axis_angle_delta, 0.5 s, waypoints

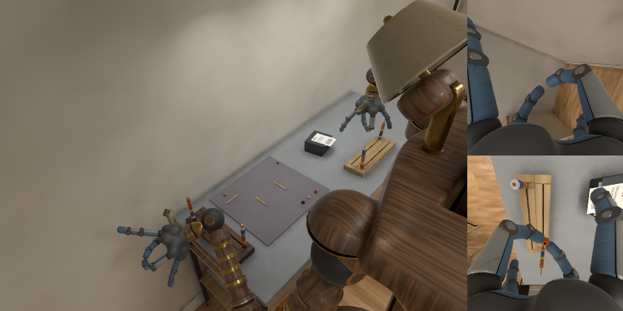R 478 -682 1045, 0 1 -100, 70 -71 -1, 12, tips 0 -15 162, 116 0 177, 0 16 161, -116 0 177. L 646 508 1066, 43 83 -36, 79 -54 -28, 12, tips 0 16 163, 144 0 159, 0 -16 163, -143 0 160. Base. Camera -98 653 2023, 60 -49 -63, -69 -72 -10

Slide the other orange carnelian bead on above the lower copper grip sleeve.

right position: -1.7 -18.3 -0.3; rotation: -0.59 0.03 -0.81 1.1; gripper: 0.0; thumb: 0.0 0.3 -0.2; index: 0.1 0.0 -0.1; middle: 0.0 -0.6 -0.4; ring: -0.1 0.0 -0.1
left position: 0.0 0.0 0.0; thumb: 0.0 0.0 0.0; index: 0.2 0.0 -0.2; middle: 0.0 0.0 -0.1; ring: -0.4 0.0 -0.4
base: 0.0 0.0 0.0
